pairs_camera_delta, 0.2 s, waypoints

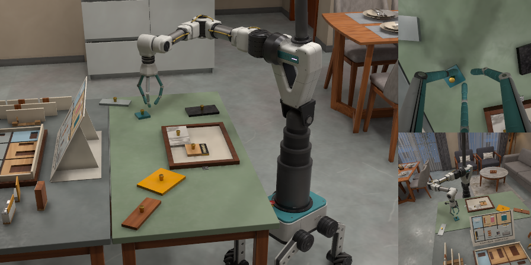R -228 -138 2725, 1 90 44, 82 24 -52, 35, tips 0 -24 199, 20 12 199, -21 12 199. Base. Camera 1121, -1 -90 -44

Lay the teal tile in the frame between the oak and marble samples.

position x=-39 y=+6 z=-16 rotation rx=+0.0 ry=+0.0 rz=+0.1 grip=-1 index index_x=+0 index_y=+0 index_z=+0 middle middle_x=+0 middle_y=+0 middle_z=+0 | base forward=+0 left=+0 turn_left=+0.0
